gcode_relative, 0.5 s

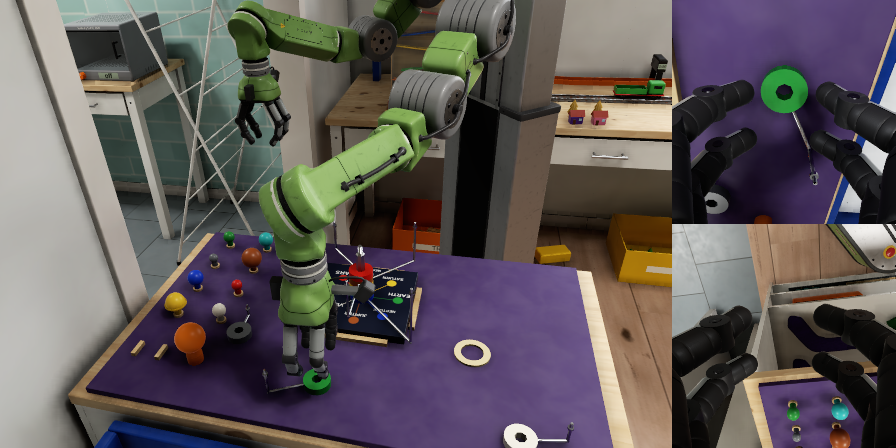R 420 -173 953, 0 0 -100, -72 70 0, 39, tips 19 -28 147, 18 27 147, -18 28 147, -18 -28 147. L 551 441 854, 0 0 -100, 56 83 0, 39, tips 19 28 146, 18 -27 147, -18 -27 147, -18 27 146. Base. Camera 717 969 1408, -32 -79 -52, -91 41 -6

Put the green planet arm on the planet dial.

T1 G91 G1 X0.0 Y0.0 Z0.0 A0.0 B0.0 C0.0 S38.8
T2 G91 G1 X-0.3 Y-0.7 Z-19.2 A0.0 B0.0 C0.0 S39.4
